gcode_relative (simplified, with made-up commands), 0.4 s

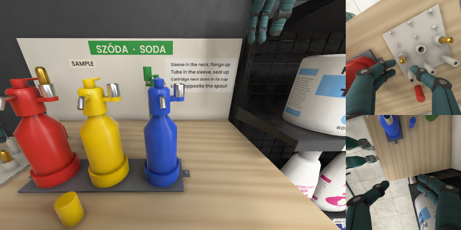R 497 -194 366, 0 1 -100, 98 -18 0, 59, tips 0 -39 145, 12 38 147, -12 37 147. L 498 494 119, -1 0 -100, 48 88 0, 32, tips 0 25 146, 12 -24 146, -12 -24 147. Base. Camera 201 -1 301, 93 -1 -37, -1 -100 0

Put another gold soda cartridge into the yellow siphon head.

T1 G91 G1 X0.0 Y0.0 Z0.0 A0.0 B0.0 C0.0 S59.7
T2 G91 G1 X0.1 Y0.7 Z-4.9 A0.0 B0.0 C0.0 S32.0
